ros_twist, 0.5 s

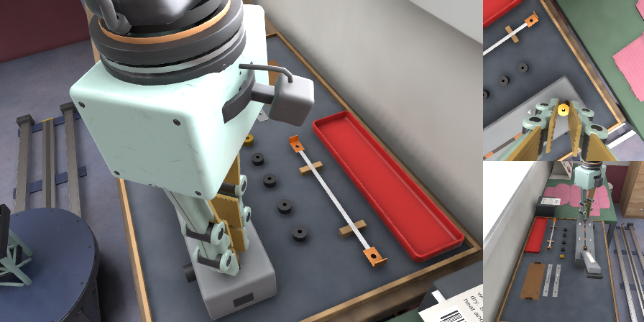R 584 -557 887, 0 0 -100, -66 -75 0, 17. Camera 562 -781 1245, 16 67 -72, 94 -33 -11

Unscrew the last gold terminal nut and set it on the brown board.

twist: {linear: {x: 0.000, y: 0.000, z: 0.001}, angular: {x: 0.00, y: 0.00, z: 1.51}}
gripper: {position: 0.000}
